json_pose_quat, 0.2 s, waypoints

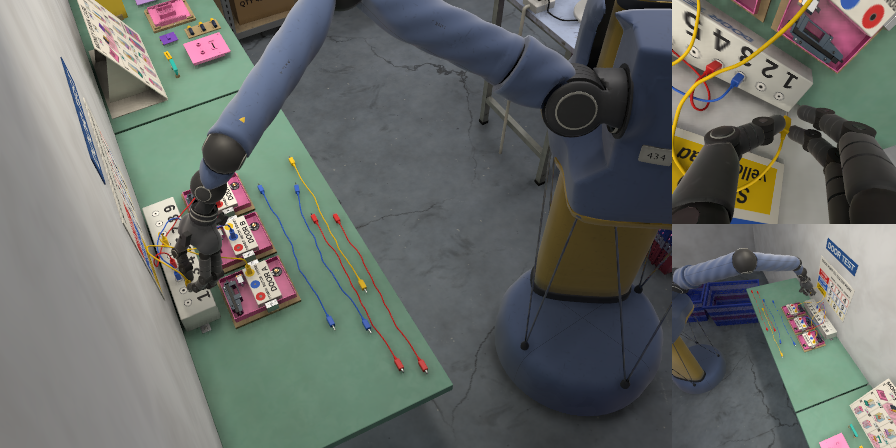R 439 -1071 154, 31 -29 -91, 52 85 -10, 8, tips 0 -10 173, 15 26 178, -15 16 177. Base. Camera 1211 -521 1375, -61 -15 -78, -14 99 -8
{"arm": {"position": [0.439, -1.071, 0.154], "rotation": [0.191, 0.255, 0.942, -0.104], "gripper": 0.008, "thumb": [0.000, -0.010, 0.173], "index": [0.015, 0.026, 0.178], "middle": [-0.015, 0.016, 0.177]}, "base": [0.000, 0.000, 0.000]}

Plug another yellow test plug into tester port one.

{"arm": {"position": [0.437, -1.093, 0.122], "rotation": [0.192, 0.255, 0.942, -0.109], "gripper": 0.000, "thumb": [0.000, 0.003, 0.168], "middle": [-0.015, -0.003, 0.169]}}
